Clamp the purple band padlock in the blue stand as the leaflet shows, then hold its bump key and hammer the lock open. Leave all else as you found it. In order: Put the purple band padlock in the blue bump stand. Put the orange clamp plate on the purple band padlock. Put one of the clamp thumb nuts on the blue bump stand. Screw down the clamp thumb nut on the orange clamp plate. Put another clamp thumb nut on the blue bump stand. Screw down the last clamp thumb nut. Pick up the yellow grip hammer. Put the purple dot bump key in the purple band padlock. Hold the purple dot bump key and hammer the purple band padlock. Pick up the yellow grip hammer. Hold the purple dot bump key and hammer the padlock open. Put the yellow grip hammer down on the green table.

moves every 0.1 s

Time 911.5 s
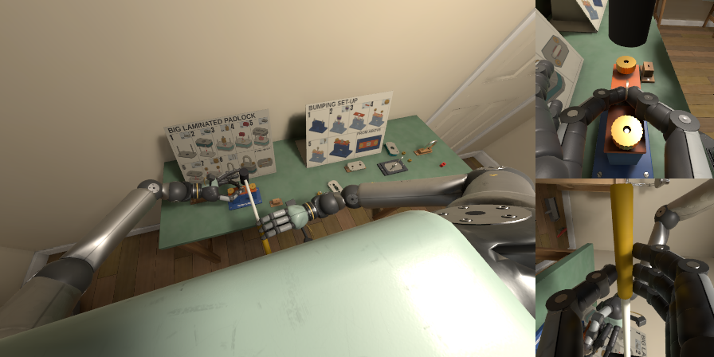C558 R498643290407510464495401486012t500484645i523515646m500514646r477513646e624585296 L472661337593531521522503402000t500509643i523422645m500496644r477422645e390610252 E484558

hold
hold
L500499499500503500500
L500499499500505500500
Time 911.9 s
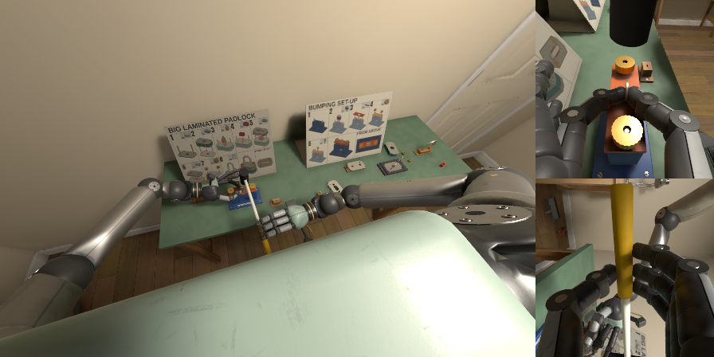C558 R498643290407510464495401486012t500484645i523515646m500514646r477513646e624585296 L472661338593531519519503402000t500509643i523422645m500496644r477422645e390610254 E484558

L500499499501504500500
hold
hold
hold
R497476492509499502500
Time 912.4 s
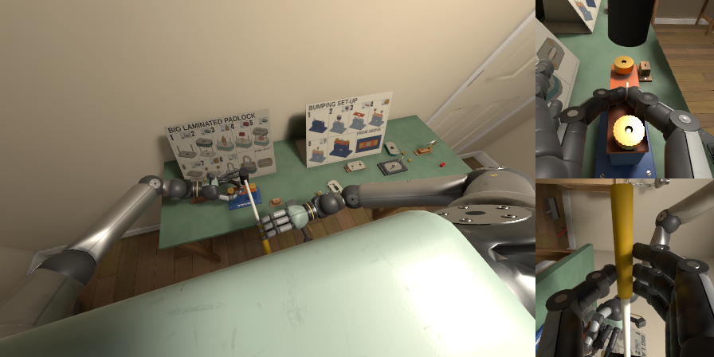C558 R498643290407510464495401486012t500484645i523515646m500514646r477513646e624585296 L472661338594531517517504401000t500509643i523422645m500496644r477422645e391609256 E484558

R495448487518498505500
R493420492527499508500
R492416499528500510500
R496476498508499503500e502489503
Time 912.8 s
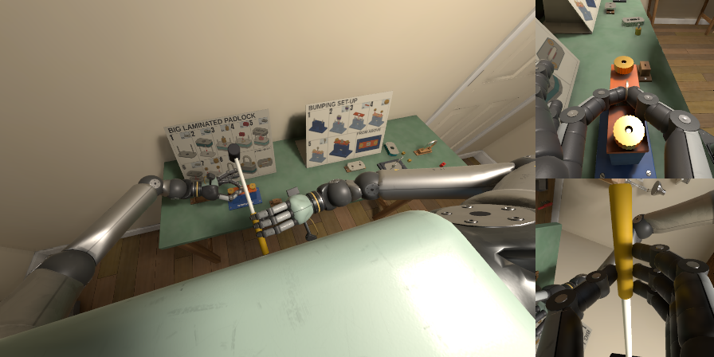C558 R495614288406512467505411454012t500485645i523515646m500514646r477513646e631570294 L472661338594531517517504401000t500509643i523422645m500496644r477422645e391609256 E484558

R501547496485500495500
R503589500472500491500i500490496r500488495
R503600505467500490500
R504594506469500490500
